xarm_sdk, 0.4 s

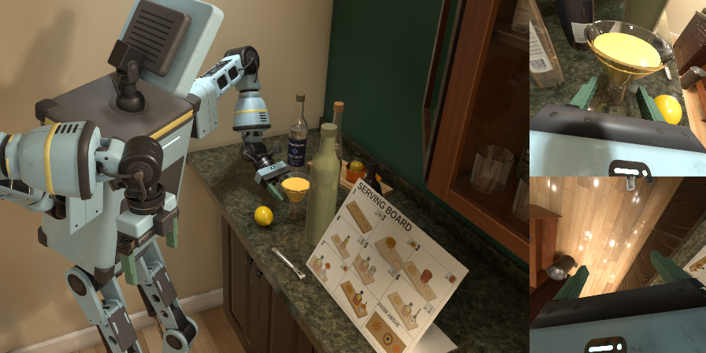R 366 -338 1241, 0 0 -100, 0 100 0, 110. L 308 419 936, 85 -37 -37, -40 -92 -1, 68. Base. Camera 895 -930 1891, -39 76 -52, 89 46 2
right.set_servo_cartesian([366.2, -338.0, 1241.2, 180.0, 0.1, -180.0])
right.set_gripper_position(850)
left.set_servo_cartesian([307.5, 418.8, 936.2, -178.6, -68.3, -25.0])
left.set_gripper_position(527)
base.move(0.0, 0.0, 0.0)

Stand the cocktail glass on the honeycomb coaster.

right.set_servo_cartesian([366.1, -338.0, 1241.3, 180.0, 0.1, -180.0])
left.set_servo_cartesian([333.3, 408.4, 917.0, -178.8, -67.9, -24.3])
base.move(0.2, 0.1, 0.0)
